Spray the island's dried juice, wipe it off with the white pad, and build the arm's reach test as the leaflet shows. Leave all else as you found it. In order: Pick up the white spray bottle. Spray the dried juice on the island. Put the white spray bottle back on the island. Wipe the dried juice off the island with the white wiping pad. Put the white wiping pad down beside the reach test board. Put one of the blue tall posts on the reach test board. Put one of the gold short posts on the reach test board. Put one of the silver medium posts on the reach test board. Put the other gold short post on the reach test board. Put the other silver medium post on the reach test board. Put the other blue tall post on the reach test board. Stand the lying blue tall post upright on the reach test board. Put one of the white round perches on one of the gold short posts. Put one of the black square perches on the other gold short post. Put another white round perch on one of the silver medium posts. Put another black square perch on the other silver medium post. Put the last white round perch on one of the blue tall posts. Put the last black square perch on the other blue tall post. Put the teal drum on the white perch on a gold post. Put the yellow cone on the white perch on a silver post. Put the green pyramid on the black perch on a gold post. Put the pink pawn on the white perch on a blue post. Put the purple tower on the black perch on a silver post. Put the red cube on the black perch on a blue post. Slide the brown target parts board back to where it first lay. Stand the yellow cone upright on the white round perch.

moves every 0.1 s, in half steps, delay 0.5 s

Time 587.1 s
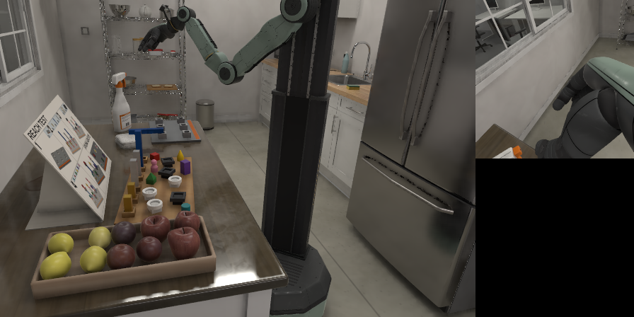C523 R392546685441570461450505586032t520520648i520592650m508552589r487549580e498564648

E598536
R500500498 E581530
E550519
hold
hold
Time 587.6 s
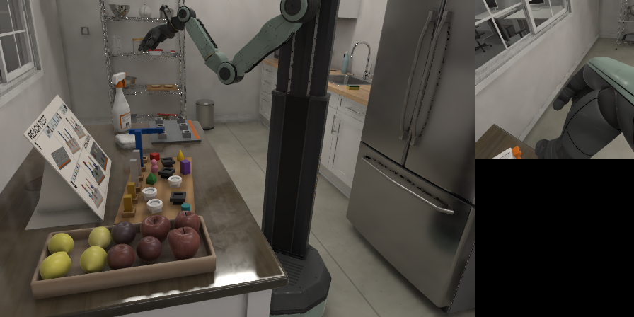C523 R392546685441570461450505586032t520520648i520592650m508552589r487549580e498564648

hold
hold
hold
hold
R501474496t500502500i500499500
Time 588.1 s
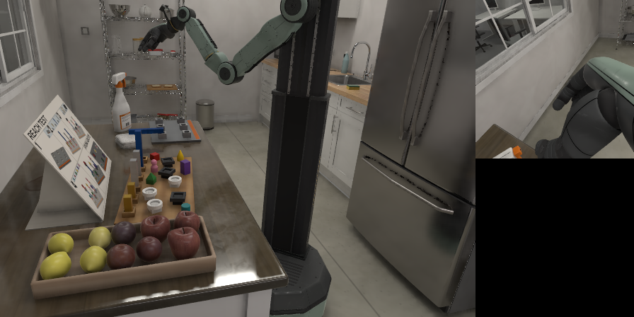C523 R392546685441570461450505586032t520520648i520592650m508552589r487549580e498564647

R503450488
R509436465502498499500t500507499i500493499m500500499r500500498
R513434439502496499500t500501500i500498500m500501501r500499500
R515448415502494499500t500504500i500496500m500501500r500500499
R515466399505492497500t500498501i500502501m500500501r500500501
R517486393505492497500
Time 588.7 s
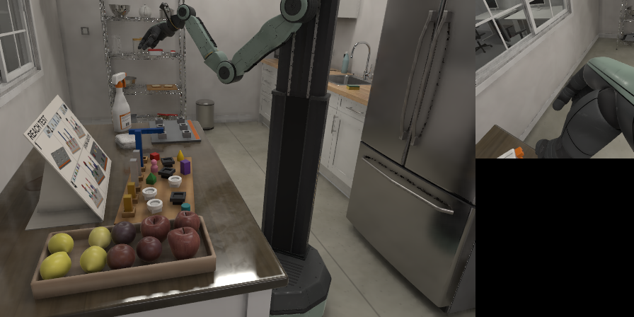C523 R392542684440570461450505586031t520521649i520592650m508552589r487549580e497563648

R519498393505492497500
R519508393505490497500
R519512393505488495500
R519518393507488496500
R519520393507488496500
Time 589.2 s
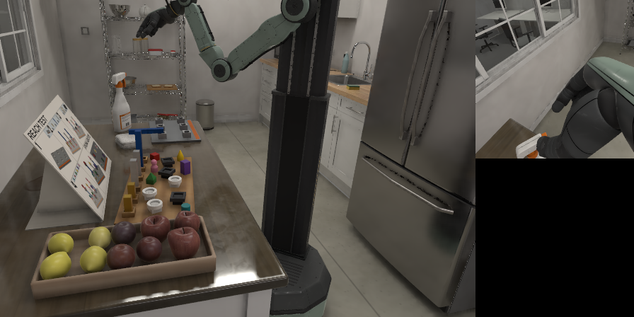C523 R396528663443572461446503584027t520524649i520589650m508552589r487548579e491560642

R519526393507488496500
R516526395507486496500
R516528397507486496500
R518530397509486496500
R518534397509484496500
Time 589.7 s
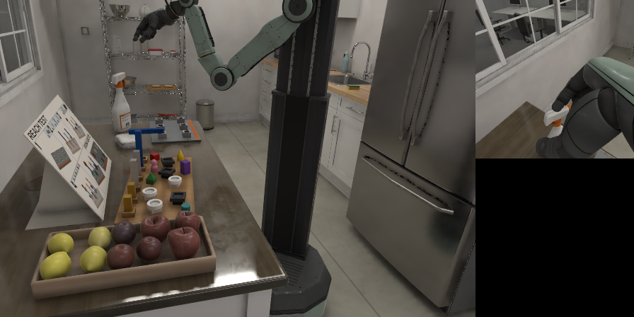C523 R401532634448576461439499579028t520523649i520590650m508552590r487548579e491566626

R517534399509484496500
R517534399509484496500
R517536401510484494500
R515538401510484494500
R515538401509484496500
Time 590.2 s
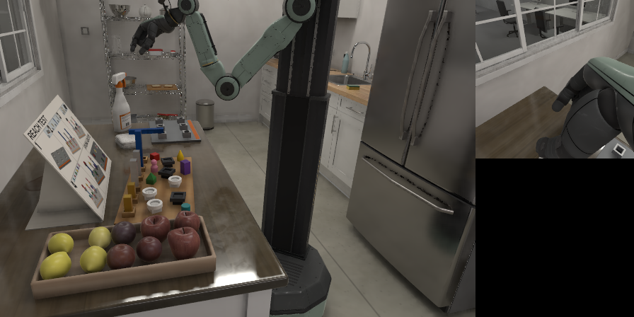C523 R406540605456581462430495571028t520523649i520590650m508552590r487548579e495573609

R517540401511482497500
R516540403512482495500
R516542403512482495500
R516544403512482495500
R516546403512480495500
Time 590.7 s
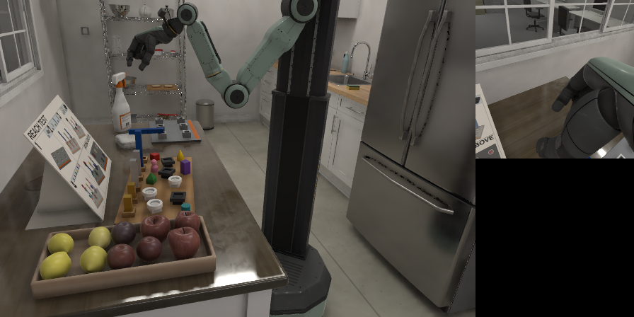C523 R411550577465587464420492559028t520523649i520590650m508552590r487548579e502577595

R514544403512480495500
R514546404512480495500
R514548404512480495500
R516550405514478495500
R516550405514478495500
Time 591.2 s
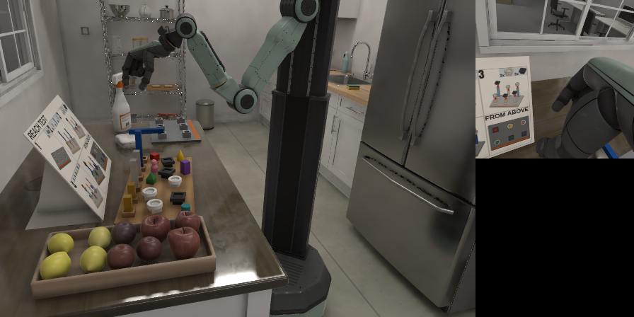C523 R416563549476592470410490543028t520523649i520590650m508552590r487548579e509579583

R515552407512478495500
R513554408512478495500
R513558408514478495500
R512558410514478495500
R514562413514478495500
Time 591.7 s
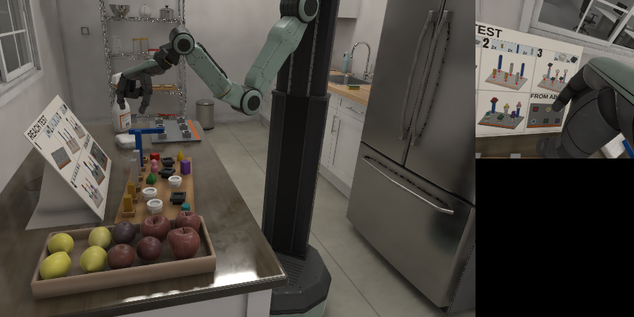C523 R420577523486597479403491523028t520523649i520590650m508552590r487548579e513578573

R513566415512478495500
R511572422512480495500
R508576436509484496500
R503568464505490497500
R501552486500496500500
